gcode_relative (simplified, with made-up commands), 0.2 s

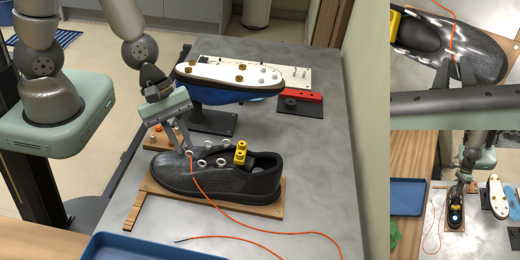R 440 -120 93, 48 -26 -84, -83 -45 -33, 16. Camera 603 -713 649, -17 75 -64, 97 24 1

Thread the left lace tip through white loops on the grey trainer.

G91 G1 X0.8 Y0.1 Z-4.8 A0.6 B1.4 C0.1 S15.6
